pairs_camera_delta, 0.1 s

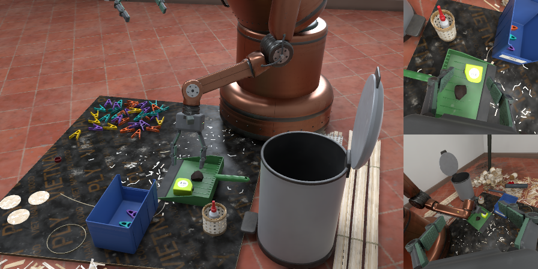R -197 -429 1471, 50 81 -29, -82 34 -47, 138. L -52 103 1502, -7 99 14, -97 -10 24, 92. Camera 1055, -4 -83 -56

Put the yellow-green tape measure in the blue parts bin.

R: position x=+0 y=+0 z=+0 | L: position x=-10 y=+19 z=+27 rotation rx=-0.6 ry=-2.0 rz=-0.7
